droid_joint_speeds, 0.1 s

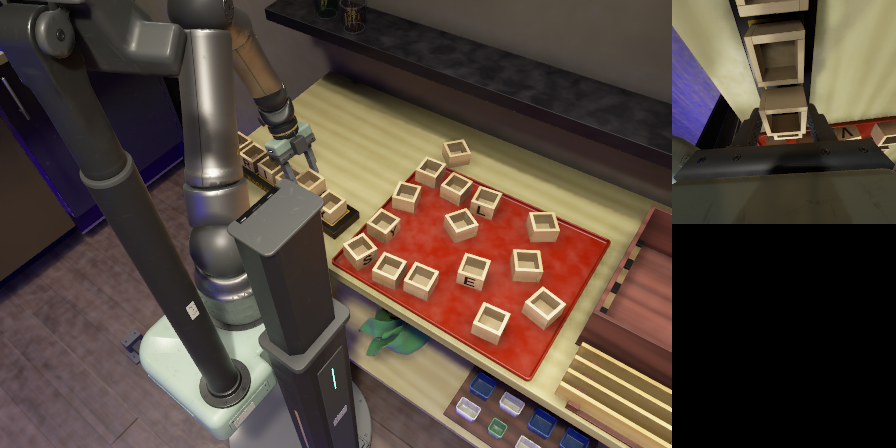R joints 53 29 -7 124 -19 41 -37, 180 -345 877, -34 4 -94, -10 -100 0, 57. Torso joints 525. Base. Camera -509 296 1795, 44 -47 -76, -78 -62 -7

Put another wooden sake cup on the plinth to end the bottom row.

[-0.05, 0.22, -0.02, -0.05, -0.07, -0.13, 0.05, 0.57, 0.000, 0.000, 0.000, 0.00]
